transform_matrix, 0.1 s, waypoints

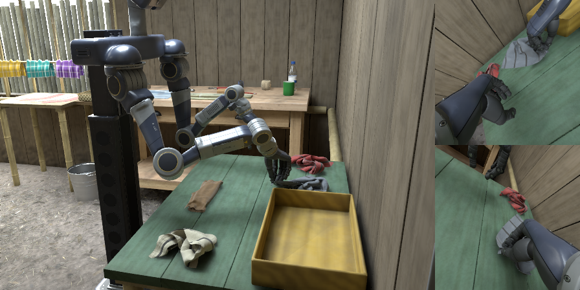R 544 -50 54, 2 3 -100, 42 91 4, 0, tips 14 38 125, 18 52 126, 4 50 125, -13 46 122, -28 49 109. L 443 141 102, -8 -6 -99, -99 11 7, 28, tips 15 -25 124, 21 -68 125, 4 -68 125, -13 -69 122, -28 -71 109. Base. Camera 684 -1299 580, -26 92 -30, 96 26 -2
right matrix: -0.907 0.421 0.019 0.544 0.422 0.906 0.032 -0.050 -0.004 0.037 -0.999 0.054; gripper: 0.000; thumb: 0.014 0.038 0.125; index: 0.018 0.052 0.126; middle: 0.004 0.050 0.125; ring: -0.013 0.046 0.122; little: -0.028 0.049 0.109
left matrix: -0.105 -0.991 -0.081 0.443 -0.992 0.110 -0.059 0.141 0.067 0.074 -0.995 0.102; gripper: 0.028; thumb: 0.015 -0.025 0.124; index: 0.021 -0.068 0.125; middle: 0.004 -0.068 0.125; ring: -0.013 -0.069 0.122; little: -0.028 -0.071 0.109
base: 0.000 0.000 0.000

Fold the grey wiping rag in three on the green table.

right matrix: -0.910 0.415 0.012 0.506 0.415 0.909 0.036 -0.067 0.004 0.038 -0.999 0.062; thumb: 0.018 0.066 0.114; index: 0.020 0.035 0.120; middle: 0.005 0.044 0.122
left matrix: -0.102 -0.991 -0.090 0.444 -0.992 0.108 -0.063 0.141 0.072 0.082 -0.994 0.102; gripper: 0.027; thumb: 0.015 -0.026 0.125
